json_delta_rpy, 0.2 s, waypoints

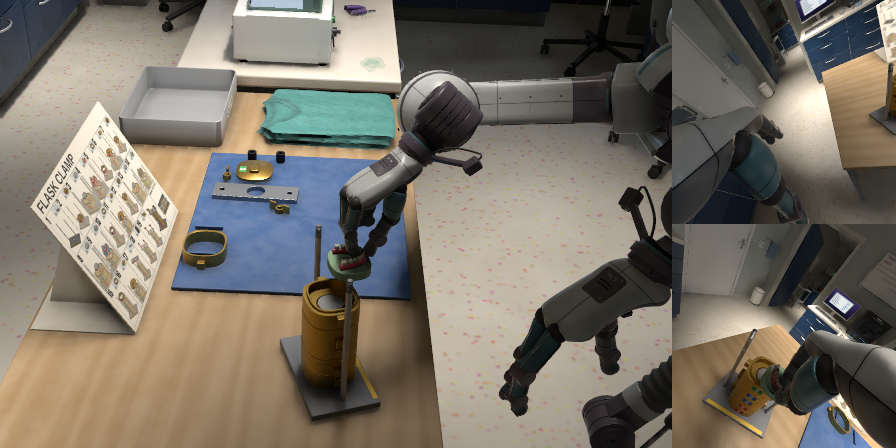R 694 104 241, 11 4 -99, 93 35 12, 0, tips 22 47 153, 24 72 154, 9 56 79. L 476 492 322, 1 0 -100, -92 -39 -1, 119, tips 22 14 152, 30 -130 154, 6 -130 154. Base. Camera 792 1243 1019, -4 -84 -54, -100 2 4

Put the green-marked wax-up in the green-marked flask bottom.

{"right": {"position": {"x": 24.3, "y": 29.2, "z": -4.0}, "rotation": {"roll": 0.3, "pitch": -0.6, "yaw": 2.0}, "thumb": {"thumb_x": 1.3, "thumb_y": 12.0, "thumb_z": -4.5}, "index": {"index_x": 1.8, "index_y": -11.9, "index_z": -4.1}, "middle": {"middle_x": 0.0, "middle_y": 0.0, "middle_z": -0.1}}, "left": {"position": {"x": 0.0, "y": -0.2, "z": 0.1}, "rotation": {"roll": -0.1, "pitch": -0.1, "yaw": 0.0}}, "base": {"forward": 0.2, "left": -0.1, "turn_left": 0.0}}
